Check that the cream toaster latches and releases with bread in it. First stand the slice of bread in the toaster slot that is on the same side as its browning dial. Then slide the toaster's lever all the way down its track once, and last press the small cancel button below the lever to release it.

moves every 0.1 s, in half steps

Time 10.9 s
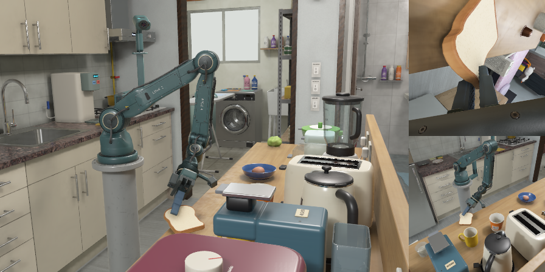C512 R475616521473561426532433433008

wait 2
R500500500
R500498500
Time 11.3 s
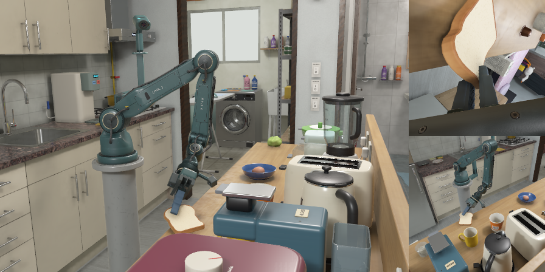C512 R475615521473561426532433433008

R500496500
R500496500
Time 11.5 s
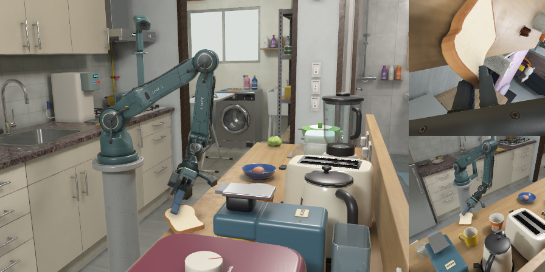C512 R475615521473561426532433433008

R500496500
R502494498502496502500
